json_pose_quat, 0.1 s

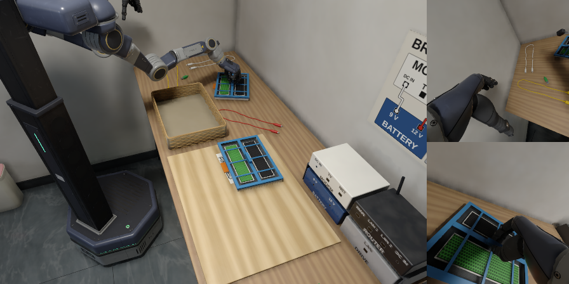R 639 -448 41, 5 -5 -100, 34 -94 6, 6, tips 14 36 124, 24 57 126, 6 58 125, -10 43 56, -22 42 51. L 487 23 357, 0 0 -100, -100 0 0, 96, tips 15 12 123, 21 -106 124, 4 -106 125, -13 -107 122, -28 -104 102. Base. Camera -559 -964 804, 65 34 -68, 46 -89 0
{"right": {"position": [0.639, -0.448, 0.041], "rotation": [0.027, 0.984, 0.175, 0.021], "gripper": 0.006, "thumb": [0.014, 0.036, 0.124], "index": [0.024, 0.057, 0.126], "middle": [0.006, 0.058, 0.125], "ring": [-0.010, 0.043, 0.056], "little": [-0.022, 0.042, 0.051]}, "left": {"position": [0.487, 0.023, 0.357], "rotation": [0.000, 0.707, -0.707, -0.001], "gripper": 0.096, "thumb": [0.015, 0.012, 0.123], "index": [0.021, -0.106, 0.124], "middle": [0.004, -0.106, 0.125], "ring": [-0.013, -0.107, 0.122], "little": [-0.028, -0.104, 0.102]}, "base": [0.000, 0.000, 0.000]}

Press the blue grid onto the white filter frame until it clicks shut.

{"right": {"position": [0.639, -0.448, 0.038], "gripper": 0.000, "thumb": [0.018, 0.055, 0.117], "index": [0.021, 0.045, 0.122], "middle": [0.006, 0.049, 0.120], "ring": [-0.011, 0.043, 0.056], "little": [-0.021, 0.042, 0.051]}}
